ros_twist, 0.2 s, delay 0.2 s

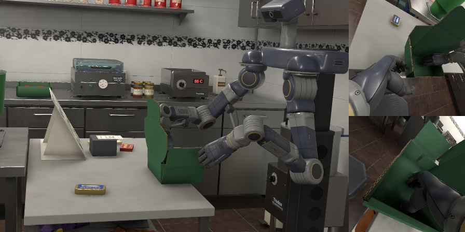R 475 -84 17, 0 -1 -100, 0 100 -1, 56, tips 15 12 124, 21 84 125, 4 82 124, -13 84 122, -27 86 109. L 387 156 135, -16 -88 -45, -91 -4 40, 55, tips 15 -11 124, 22 -81 125, 4 -82 125, -12 -83 122, -28 -85 109. Base. Camera 1003 1803 544, -27 -95 -16, -96 27 5

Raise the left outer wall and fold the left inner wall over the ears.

right_twist: {linear: {x: 0.000, y: 0.000, z: 0.000}, angular: {x: 0.00, y: 0.00, z: 0.00}}
right_gripper: {position: 0.056}
right_thumb: {thumb_x: 0.000, thumb_y: 0.000, thumb_z: 0.000}
right_index: {index_x: 0.000, index_y: 0.000, index_z: 0.000}
right_middle: {middle_x: 0.000, middle_y: 0.000, middle_z: 0.000}
right_ring: {ring_x: 0.000, ring_y: 0.000, ring_z: 0.000}
right_little: {little_x: 0.000, little_y: 0.000, little_z: 0.000}
left_twist: {linear: {x: -0.006, y: -0.018, z: 0.002}, angular: {x: 0.21, y: -0.43, z: -0.30}}
left_gripper: {position: 0.056}
left_thumb: {thumb_x: 0.000, thumb_y: 0.000, thumb_z: 0.000}
left_index: {index_x: 0.000, index_y: 0.000, index_z: 0.000}
left_middle: {middle_x: 0.000, middle_y: 0.000, middle_z: 0.000}
left_ring: {ring_x: 0.000, ring_y: 0.000, ring_z: 0.000}
left_little: {little_x: 0.000, little_y: 0.000, little_z: 0.000}
cmd_vel: {linear: {x: 0.000, y: 0.000}, angular: {z: 0.00}}
